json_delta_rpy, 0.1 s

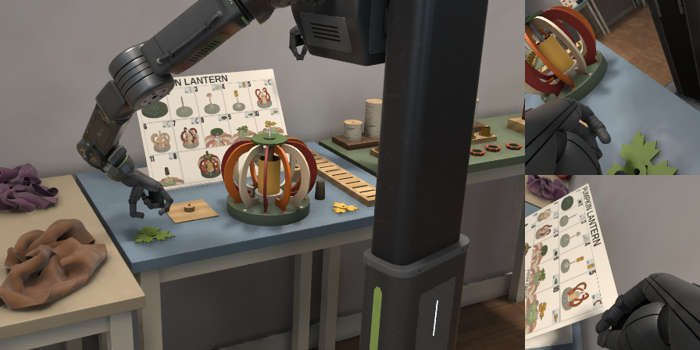R 575 -326 1111, 0 0 -100, 82 58 0, 0, tips 13 37 104, 20 44 105, 5 42 106, -8 35 51, -18 34 46. L 404 283 844, -17 4 -99, 29 96 -1, 19, tips 14 -17 90, 14 -62 91, 5 -37 63, -8 -34 55, -18 -33 50. Base. Camera -823 1020 1472, 71 -61 -35, -65 -76 1

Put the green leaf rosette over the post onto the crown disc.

{"left": {"grip": 0.23}}
